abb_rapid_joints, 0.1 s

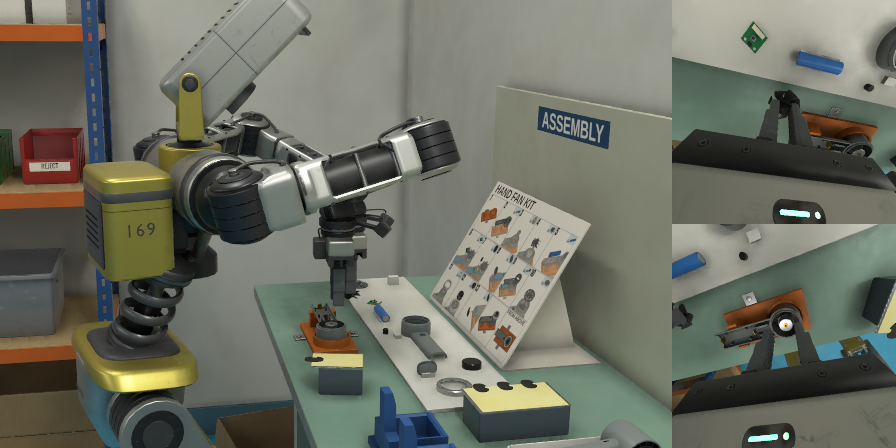R joints 106 12 -111 114 -83 68 -62, 318 3 101, 0 0 -100, -34 -94 -1, 30. L joints 97 38 -111 107 -90 72 -128, 419 146 68, 0 0 -100, -26 -97 0, 14. Torso joints 367. Base. Camera -391 -1391 604, 44 87 -23, 89 -45 1
T_ROB_R: MoveAbsJ [105.8,12.1,-110.6,114.4,-82.7,68.0,-62.3], vmax, fine, tool0;
T_ROB_R: g_MoveTo 29.7;
T_ROB_L: MoveAbsJ [96.8,38.4,-110.8,106.6,-89.7,72.5,-127.9], vmax, fine, tool0;
T_ROB_L: g_MoveTo 14.5;
Set_torso [366.7];
Set_base [0.0,0.0,0.0];

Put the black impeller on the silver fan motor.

T_ROB_R: MoveAbsJ [106.4,14.0,-111.7,109.5,-80.0,68.4,-51.1], vmax, fine, tool0;
T_ROB_L: MoveAbsJ [96.6,38.4,-110.9,106.6,-89.9,72.3,-127.9], vmax, fine, tool0;
T_ROB_L: g_MoveTo 8.4;
Set_torso [367.9];
